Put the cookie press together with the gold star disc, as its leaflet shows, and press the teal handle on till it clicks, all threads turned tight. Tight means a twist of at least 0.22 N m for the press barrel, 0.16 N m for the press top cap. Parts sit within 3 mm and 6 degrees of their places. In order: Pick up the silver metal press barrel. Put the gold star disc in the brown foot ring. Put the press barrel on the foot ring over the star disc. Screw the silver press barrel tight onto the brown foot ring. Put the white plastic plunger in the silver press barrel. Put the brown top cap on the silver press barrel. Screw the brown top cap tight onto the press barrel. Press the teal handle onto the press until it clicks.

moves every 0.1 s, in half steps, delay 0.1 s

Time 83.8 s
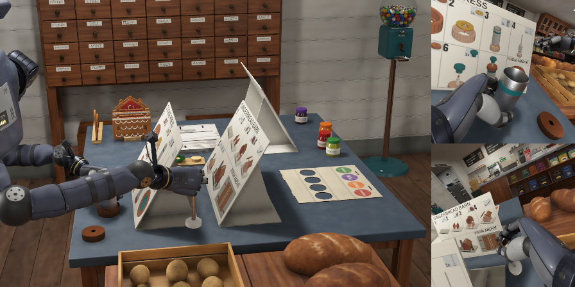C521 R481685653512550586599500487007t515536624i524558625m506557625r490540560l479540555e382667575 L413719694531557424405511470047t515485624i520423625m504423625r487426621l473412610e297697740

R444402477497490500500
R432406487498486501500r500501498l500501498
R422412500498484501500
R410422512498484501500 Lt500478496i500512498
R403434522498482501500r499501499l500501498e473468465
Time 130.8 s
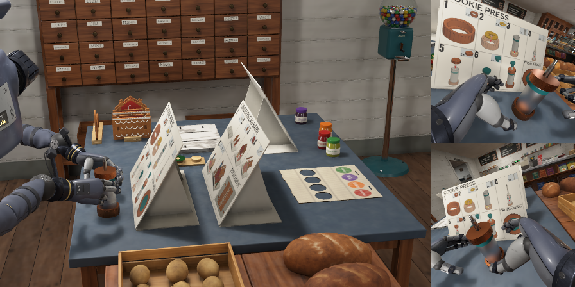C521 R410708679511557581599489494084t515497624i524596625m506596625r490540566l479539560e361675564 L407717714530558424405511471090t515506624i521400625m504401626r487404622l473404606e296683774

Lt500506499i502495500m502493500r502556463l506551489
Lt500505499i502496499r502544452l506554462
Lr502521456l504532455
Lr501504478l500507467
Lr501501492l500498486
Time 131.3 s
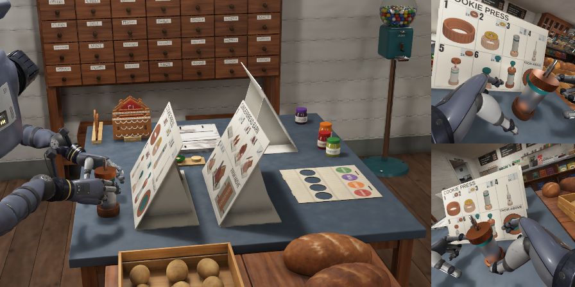C521 R410708679511557581599489494084t515497624i524596625m506596625r490540566l479539560e361675564 L407717714530558424405511471096t515512623i524397625m506394626r490460571l478463569e296683774

Lr500500498
Ri500501500 Lr500500498l501500497
Rt500497500i499504500m500502500r500499506l500500502
Rt500494500i498506500m499506500r499505532l502497517 Lr500500499
Rt500492499i497507499m498508500r495534553l498515542
Rt501494499i498505499m498508500r494557549l494550545
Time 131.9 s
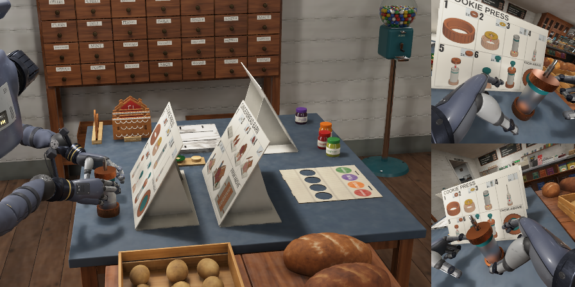C521 R410708679511557581599489494094t515493624i523602625m506600626r492539585l480536570e362675564 L407717714530558424405511471096t515512623i524397625m506394626r490460566l479461560e296683774

Rr495557525l492563526
Rr502533504l494548503
Rt500499500r503517497l499521494
Rt500501500i500499500m500498499r503504498l500504499 Lt500499500i500501500m500501499
Rt500509501i500490501m500490500r502498499 L500496513500496500500t500491501i500509500m500509499
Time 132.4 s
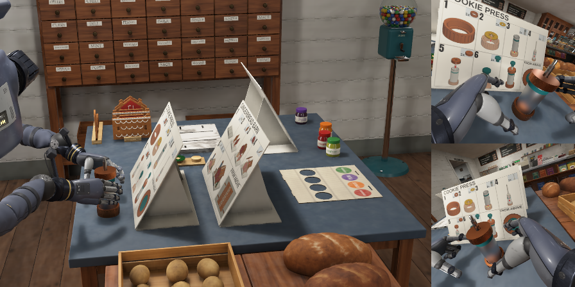C521 R410708679511557581599489494096t515488623i521606624m504606626r486600623l472599605e362675564 L407717714530558424405511471096t515512623i524397625m506394626r490460566l479461560e296683774

Rt500507502i500496501m500497500r500496500 L500488533500490500500t500489501i500510500m500511500
Rt500503501m500499500r500499500l500499501 L500478558496482501500t500485501m500513500
Rt500503500i500496500m500495500r500495500l500498501 L504470580491472502500t500487500i500508499m500513500
R498500501i500495500m500495500 L512462597487462503500t500497500i500501500m500501500
Rm500495500r500496500 L518456608484452502500t501487500i500508500m500506500r500499498l500500498
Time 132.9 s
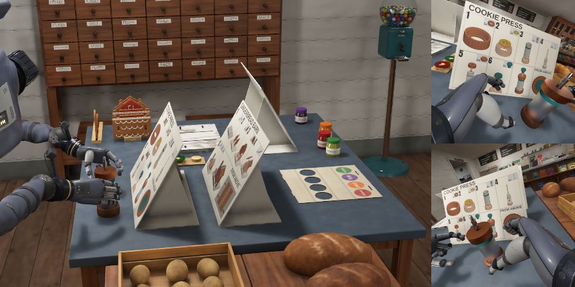C521 R410708679511557581599489494091t515494625i521600626m504601625r488599622l472597606e361675564 L407712726539556427409509459072t515496624i523409626m506409625r490460566l479461560e290678773

Rt499503500i500499500m500497500 L525452610481448502500t500497500i500504500r500499500l500500499
Rt500512502i500493501m500496500 L531452608480444503500t501487500i500506500m500508500r500500499
R502504506t500502500i500499500m500499500 L539452606480444503500t500502500i500501500m500501500r500500501e535574402
R505512516t500507500i500497500m500499500 L547452603481446502500m500501500l500500501e561574445
R506518524t500495499i500503499m500501500 L554454602485452504500e586572487
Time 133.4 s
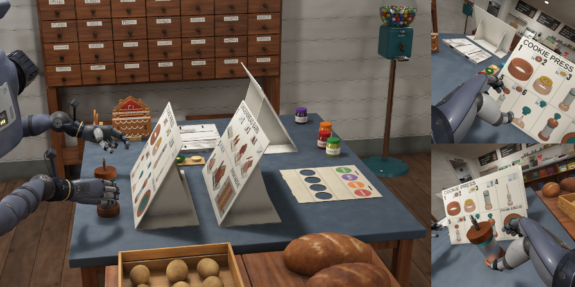C521 R410708679511557581599489494074t515504626i521591626m504594625r488595622l472595607e362676565 L416699755569546443438497422054t516486625i523416626m506416625r490460565l479461559e288687753

R505520526 L563454603488458504500e611572505
R505518526 L572456599494466505500e626560531
R504518525 L578458594501476507500
R504520525 L587460589511490511500
R504518525 L595464586520506512500
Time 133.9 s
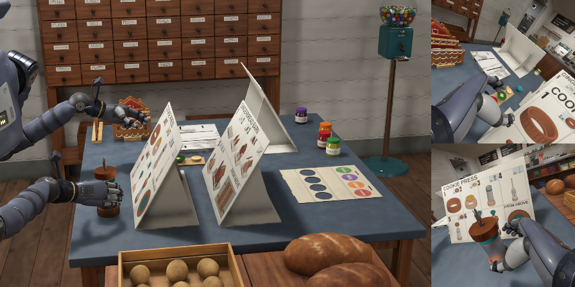C521 R412713686511557581599489494080t515499625i521594625m504594625r488595622l472595607e364681571 L433688782582545465467488406059t515490625i523416626m506416625r490460566l478461560e316702758

R506516524 L603472577528524516500
R504514522 L612480565539540521500
R502514519e509510518 L615488550547554524500
R502512516 L614498536552566525500
R501508512 L600508518550564525500
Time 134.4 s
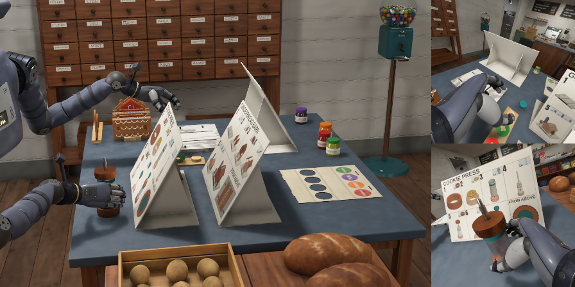C521 R413717692511557581599489494080t515499625i521594625m504594625r488595622l472595607e366685577 L460683801563568463444506417059t515490625i523416626m506416625r490460566l478461560e343687792

L582516507544556521500
L570520499539550518500
L565526492536550517500
L563534487536550517500e598492470
L564542478536552517500e609520441
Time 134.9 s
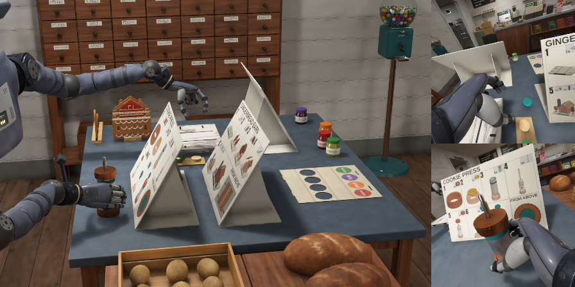C521 R413718694511557581599489494080t515499625i521594625m504594625r488595622l472595607e366686578 L482689804525593472407515466059t515490625i523416626m506416625r490460566l478461560e372662804

L572562459539556521500e622516423
L578578447542560521500
L567582443535548516500
L547580446522530508500
L525566460511514504500
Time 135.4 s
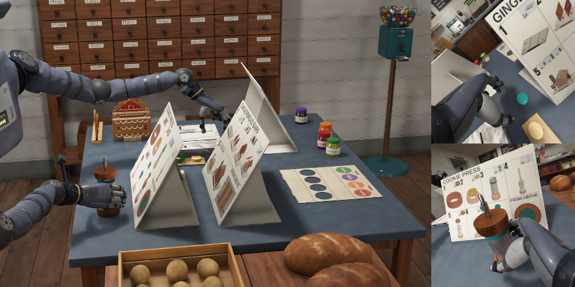C521 R413719693511557581599489494080t515499625i521594625m504594625r488595622l472595607e366686578 L499707795501600497401501514059t515490625i523416626m506416625r490460566l478461560e399663784

L512548476
L506532488
L501522494
L502510499
L500504500
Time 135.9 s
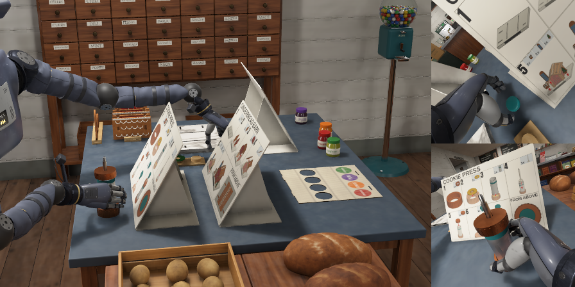C521 R413719694511557581599489494080t515499625i521594625m504594625r488595622l472595607e366686578 L502717790500600500402500518059t515490625i523416626m506416625r490460566l478461560e402664779

hold
hold
R498502501t500502500i500495500m500497500r500496500l500497501 L499510498
R500502503t500504500i500494500m500495500r500495500l500496502 L500524497
Ri500494500r500495500 L500530497
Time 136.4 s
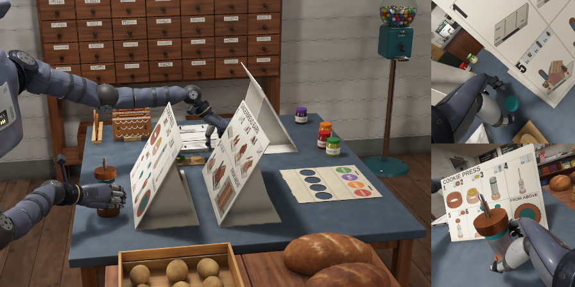C521 R413719694511557581599489494078t515500625i521592625m504593625r488593622l472594608e366686578 L502719790500600500402500518059t515490625i523416626m506416625r490460566l478461560e402665779

Rt500504500i500494500m500495500r500495500l500493501 L502528499
Rt500504500i500494500m500495500r500495500l500495501 L500526500
Ri500494500m500495500r500495500l500497500 L500522500
Rt500504500i500494500m500495500r500495500 L500514500
Rt500504500i500495500m500495500r500495500
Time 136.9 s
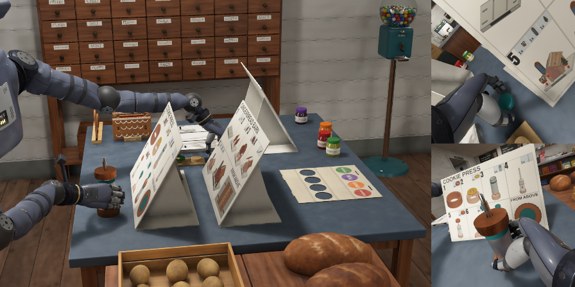C521 R413719694511557581599489494062t515506625i521582625m504585625r488585622l473583611e366686579 L502726790500600500402500518059t515490625i523416626m506416625r490460566l478461560e403666776

Ri500495500m500495500r500495500l499503498
Rt500504500i500495500m500495500r500495500l499503498
Rt500504500i500501500m500495500r500495500l499505498
Rt500504500i500501500m500495500r500495500l499508498
Rt500504500m500495500r500495500
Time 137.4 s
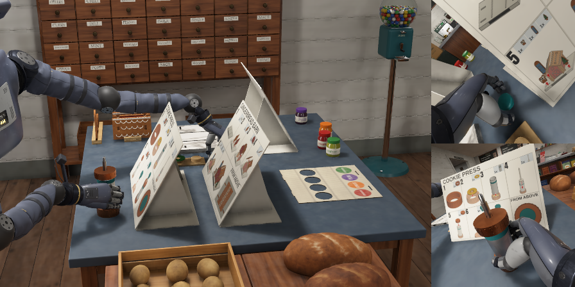C521 R413719694511557581599489494052t515512625i521579625m504578626r488577622l473585610e366686579 L502726790500600500402500518059t515490625i523416626m506416625r490460566l478461560e403666776

Rt500505500m499500500r500495500
Rt500500499r500495500 Lt500496500i500504500m500505500
Rt500506499i500497500m500497499r500499500
Rt500514498i500492499m500494498r500498500 Lt500495500i500505500m500505500
R500500500500502500500t501522497i500489499m501492498r500497499l500499500 Lt500496500i500505500m500505500
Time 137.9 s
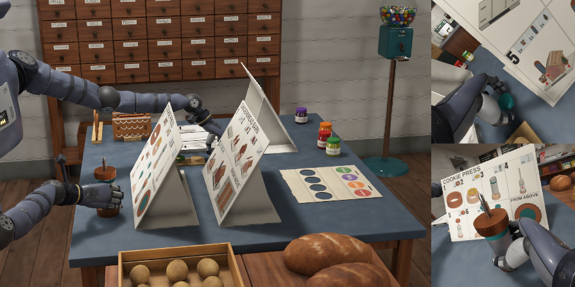C521 R413719694511557581599489494050t515514624i521579625m504578626r488574622l472590609e366686579 L502726790500600500402500518053t515487625i523419626m506420625r490460566l478461560e403666776

Lt500496500i500505500m500505500
R499500498t501522496i499489498m500491498r500496499 Lt500496500i500505500m500505500
Rl500498500 Lt500496500i500505500m500505500
Lt500496500i500506500m500505500
Ri500490499 Lt500496500i500506500m500505500
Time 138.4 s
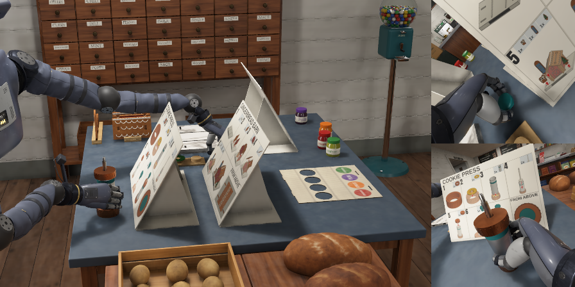C521 R413719694512557581599488493046t516515624i521577625m504577625r487574621l472587609e366687579 L502726790500600500402500518038t516481625i523428626m506428625r490460566l478461560e403666776

Rl500498500 Lt499495500i500506500m501505500
Lt500498500i500502500m500501500
Lt500489498i500504499m500504499r500500499l501500499
Rt500521496l500498500 Lt502481496i499508498m500507497r500500497l501500497
Lt502477494i499510497m500510496
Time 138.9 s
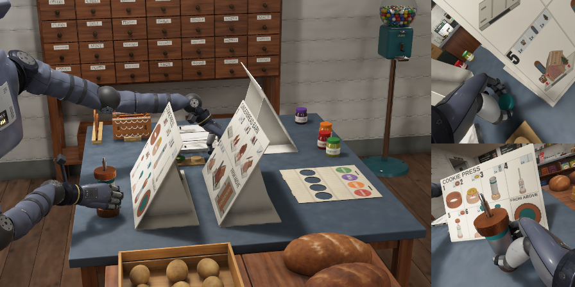C521 R413719694512557581599488493046t516516624i521577625m504577625r487574621l472585609e366687579 L502726790500600500402500518035t515480625i524430626m506430626r490460565l479461559e403666776

L500494500r500500497
Rl500498500 L500480500t502477494i498513497m499512496r500500497l501500497
L498464501
L497448502r500500497
L495434504499502498500r500500497l500500498
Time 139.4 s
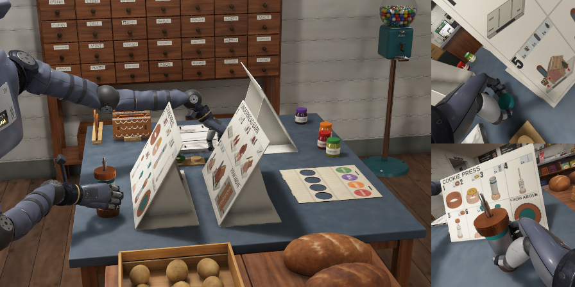C521 R413719694512557581599488493046t516516624i521577625m504577625r487574621l472582609e366687579 L502719790500600500402500518033t516479624i523431626m505431625r490460560l479461555e402665779

Rt499521496l500498500 L493418508
L488406507500504500500
L481392502500508500500r500499498l500499498
L474386495500510500500
Ri499490498m501491499l500498500 L467386487498512501500
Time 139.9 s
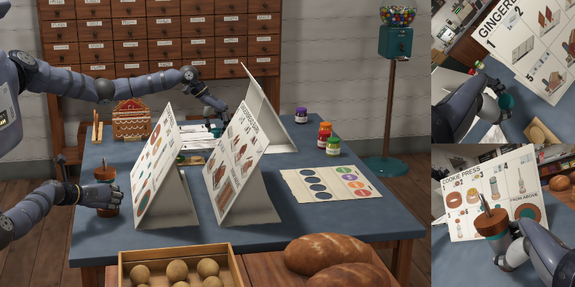C521 R413719694512557581599489493046t516515624i521577625m504577625r487574621l472580609e366687579 L499697791501600500402501522033t516479624i523431626m505431625r490460558l479460552e399661785

L460390478498514501500r499499499l500499499
L451394467498518501500e482472532
L446400456501522502500e481472530
Rl500498500 L440410448500524500500r500498499l500499500
L435420439498526501500
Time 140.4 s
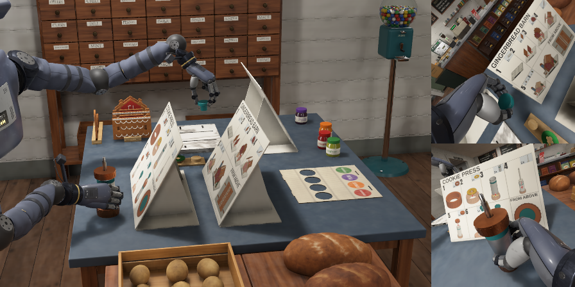C521 R413719694512557581599488493046t516515624i521576625m504577626r487573621l472578609e366687579 L486669783501600501407501537033t516479625i523431626m505431625r490458556l478459551e393654794

L430430430498530501500
L428438424498532501500
Rl500498500 L425450419500534503500
L423458418500536503500
L423468413498538501500
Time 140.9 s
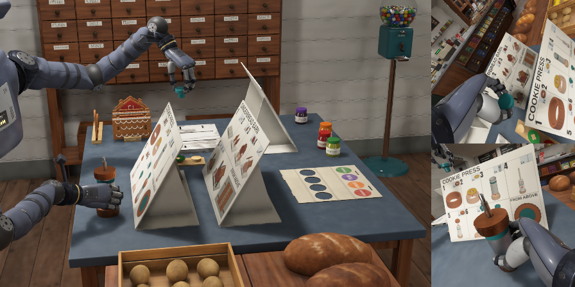C521 R413719694512557581599489493046t516515624i521576625m504577626r487573621l472576609e366687579 L467652764501600501421500561033t516479625i523431626m505431625r490457556l478458551e390651798

L422476409498538501500
Rt499522496l501498500 L422484406498540501500
L424492405498540501500
L425500406498542501500
L424506405498544501500e511500491
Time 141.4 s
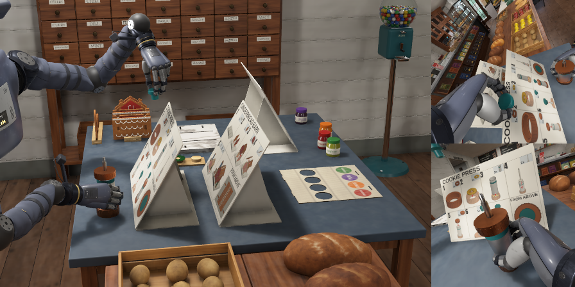C521 R413719694512557581599489493046t515515624i521576625m504577626r487573621l473573609e366687579 L447648740502600501446500584033t516479625i523431626m505431625r490457556l478458551e390653797

L425514404500544503500e514500489
L426520405498544504500
R500500500 L429528406497546502500
L430538407498548501500
L433548410498548501500
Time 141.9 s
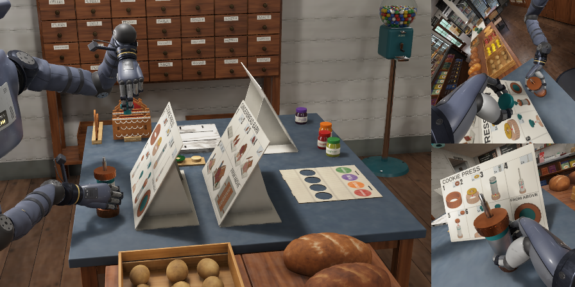C521 R413719694512557581599489493046t515515624i521576625m504577626r487573621l473573609e366687579 L427653715501600501485499599033t516479625i523431626m505431625r490457556l478458551e396656791

L439558415498548501500
L449566428498546501500
L460566442498540501500
L475556461500530500500
L487542477500520500500
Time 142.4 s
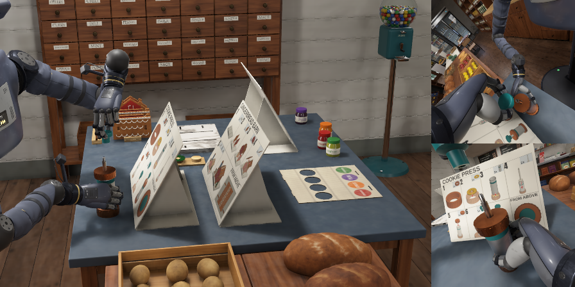C521 R413719694512557581599489493046t515515624i521576625m504577626r487573621l473573609e366687579 L413669696500600500525500597033t516479625i523431626m505431625r490457556l478458551e401667778

L494526489
L498516497500504500500
L500512500
L500508500
L500504500t500477494
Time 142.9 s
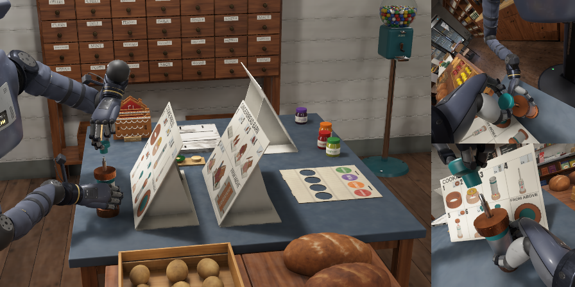C521 R413719694512557581599489493046t515515624i521576625m504577626r487573621l473573609e366687579 L412675694500600501532499595033t516479625i523431626m505431625r490457556l478458551e400671776

hold
hold
L499504496498498501500
L499510493498500504500
L499508496
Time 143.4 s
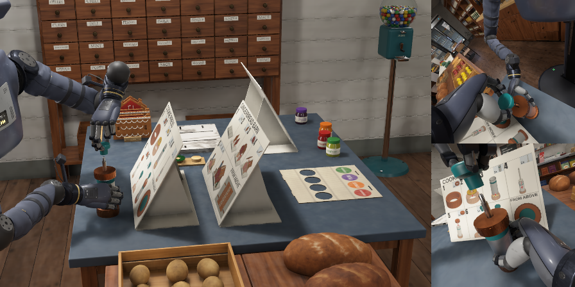C521 R413719694512557581599489493046t515515624i521576625m504577626r487573621l473573609e366687579 L412677693499600500532501595033t515479624i523431626m505431625r490457556l478458551e399672776

hold
Rt498522496r501497499l500499500
hold
L500502500t503473492i499515495m500513495
L500508500t504464487i498519493m500517493
L498516501503500500500t504463486i498520493m500518493
L498520501t504462486m500519493
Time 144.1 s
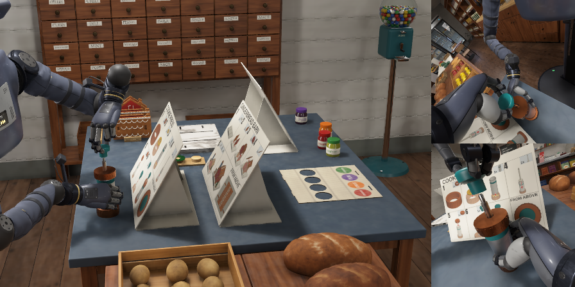C521 R413719694512557581599489493046t515515624i521576625m504577626r488574621l473572609e366687579 L412678693499600500532501595032t515478624i524432625m506431625r490457556l478458551e399672776

L500522500
L500520500
L500518500
L500518500
L500522500
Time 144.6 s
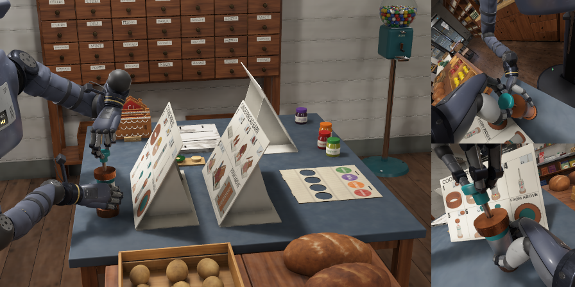C521 R413719694512557581599489493046t515515624i521576625m504577626r488574621l473572609e366686579 L412682693499600500532500595032t515478625i525432625m506431625r490457556l478458551e397674777

L500522500
hold
L501510502
L501500502
L500492500
L498484501
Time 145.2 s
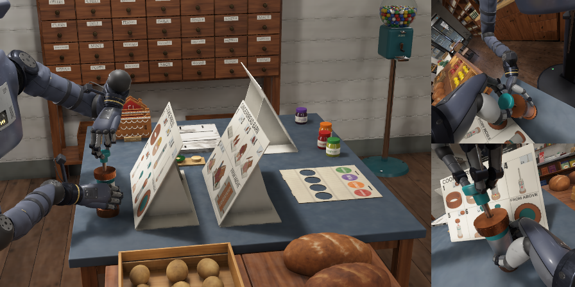C521 R413719694512557581599489493046t515515624i521576625m504577626r488574621l473572609e366687579 L412682694499600501532499595032t515479624i525432625m506431625r490457556l478458551e397674776

L498484501
hold
hold
hold
L500504500
L500508500
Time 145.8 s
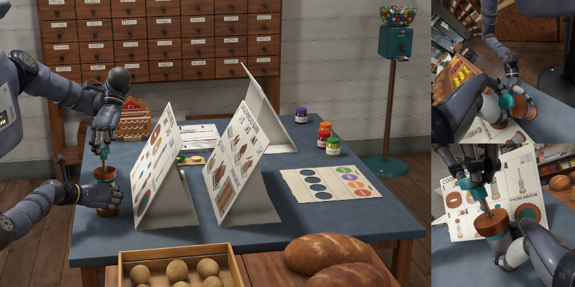C521 R413719694512557581599489493046t515515624i521576625m504577626r488574621l473572609e366687579 L412680694499600501532500595032t515479624i525432625m506431625r490457556l478458551e398673776

L500510500
L500510500
hold
hold
hold
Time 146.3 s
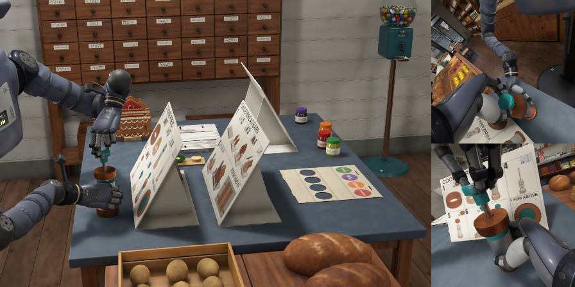C521 R413719694512557581599489493046t515515624i521576625m504577626r488574621l473572609e366687579 L412682694499600501532500595032t515479624i525432625m506431625r490457556l478458551e397674777

Rt499511499i500495500m500495499r500499500 Lt502480495i498510498m499510497
Rt499500500i500500501m500499500r500500501 L500500500500502500500t501500500i500501500m500501500
Rt500499500i500502500m500502500r500502500l500502500 Lt500502500i500499500m500499500
Rt500498500i500503500m500503500r500503500l500503500 L500500500500502500500t500502500i500497500m500497500
Rt500497500i500504499m500504500r500504499l500505500 Lt500503500i500496500m500496500
Rt500493500i500507500m500508500r500510500l500512500 Lt500506500i500492500m500492500r500501502l500501501
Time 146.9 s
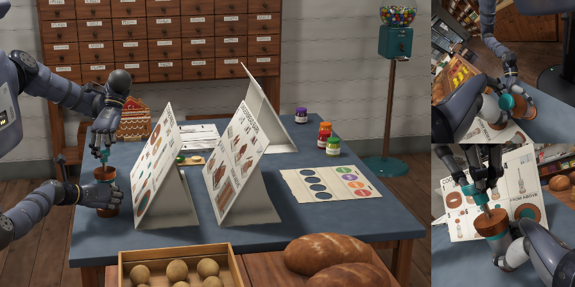C521 R413719694512557581599489493052t515513625i521579626m504579626r488576621l473574609e366687579 L412682694499600501533500594037t515482625i525429625m506429625r490457556l478458551e397674776

R500498500t500486500i500515500m500515500r500517500l500517499 L500498500t500512500i500485500m500485500r500503503l500500503
Rt500481499i500518500m500520499r500521501l500521496 L500496500t500518500i499479500m500479500r500501505l501502504
Ri500513500r500516500 L500484500500498500500t500517500i499481500m500482500r500501503l501502506
R499498498i500506500r500510500l500509496 L498468501501496502500t500511499r500499505
R499492488i500503500 L497452512503498510500r500501505l500501504
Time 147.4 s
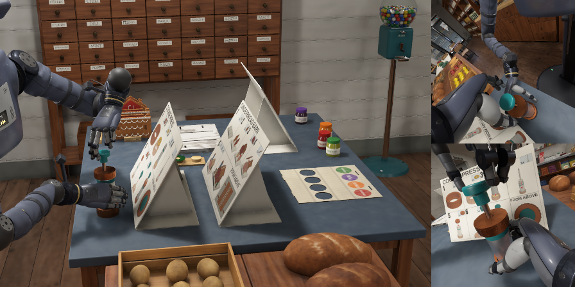C521 R413719694512557581599489493092t515493624i521599626m504600625r488600622l473597606e366687579 L412680694499600501532500595081t515502625i524406626m506406626r490459561l479461556e398673776

R496484475i500502500 L496444528506500518500r500501505
R494472459 L495450549508500527500e511458524
R492464451t500500501 L492460565510500533500e498454542
R491460446 L490472571511500534500e486450554
R490460445 L488480570512500531500e482456549
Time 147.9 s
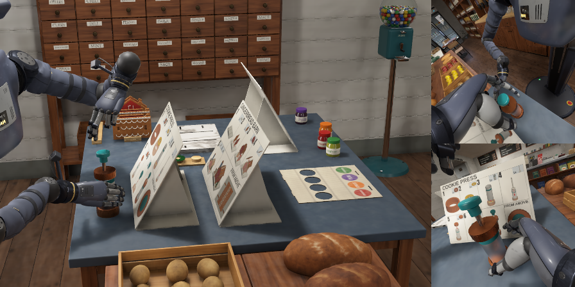C521 R411711683512557581599489493095t515491624i521602626m504602625r488602622l472601604e363679568 L409667707474596508532500595085t515504624i524403626m506404626r490460566l478461559e400661784

R491462443 L492486552511500527500e487462538
R494464446 L496492531509500521500e493472523
R495472458 L500496513504500512500e499484508
R496480472 Le500496503
R497490487
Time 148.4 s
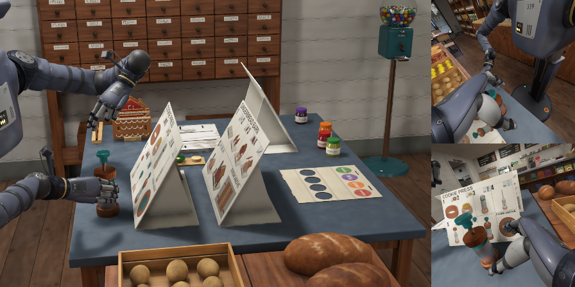C521 R410703671512557581599489493095t515492624i521602626m504602625r488602622l472601604e358670558 L408664715460591513532500595085t515504624i524403626m506404626r490460566l478461559e398655789

hold
hold
hold
L500500500
hold
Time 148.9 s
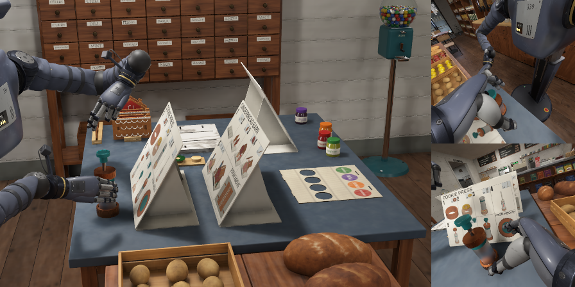C521 R409702671512557581599489493095t515492624i521602626m504602625r488602622l472601604e357669557 L408664715460591513532500595085t515504624i524403626m506404626r490460566l478461559e398655789

hold
hold
hold
hold
hold
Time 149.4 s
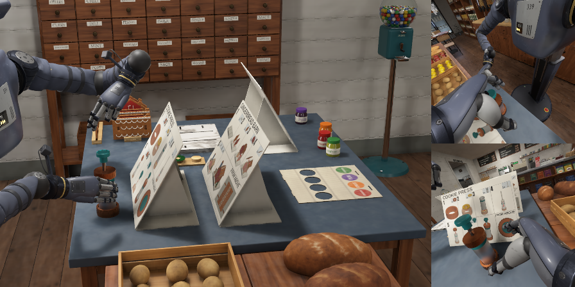C521 R409702671512557581599489493095t515492624i521602626m504602625r488602622l472601604e357669557 L408664715460591513532500595085t515504624i524403626m506404626r490460566l478461559e398655789

done
